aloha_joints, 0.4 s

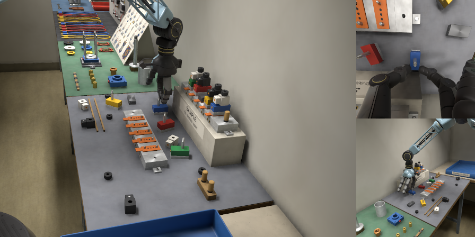R joints 38 55 33 86 -36 50 -59, 790 -218 77, 0 1 -100, 41 91 1, 18, tips 0 -23 176, 30 121 160, 0 18 177, -30 120 161. Torso joints 530. Camera -73 -1199 681, 62 63 -47, 74 -66 9
[0.659, 0.963, 0.577, 1.501, -0.620, 0.866, -1.022, 0.12, 0.000, -0.023, 0.176, 0.030, 0.121, 0.160, 0.000, 0.018, 0.177, -0.030, 0.120, 0.161, 0.530]

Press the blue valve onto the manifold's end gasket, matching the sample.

[0.645, 0.987, 0.555, 1.504, -0.634, 0.828, -1.002, 0.14, 0.000, -0.023, 0.175, 0.030, 0.125, 0.157, 0.000, 0.021, 0.178, -0.030, 0.125, 0.156, 0.530]
